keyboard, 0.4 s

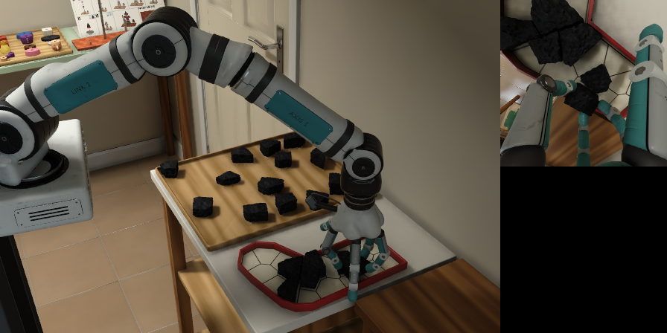R 191 794 909, 0 100 1, 99 0 14, 49, tips 0 -32 147, 108 -35 133, 19 27 147, -20 27 147, -106 -34 135. Base. Camera 849, -2 52 85, 100 3 0

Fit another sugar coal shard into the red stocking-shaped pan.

> f14 w1 x15
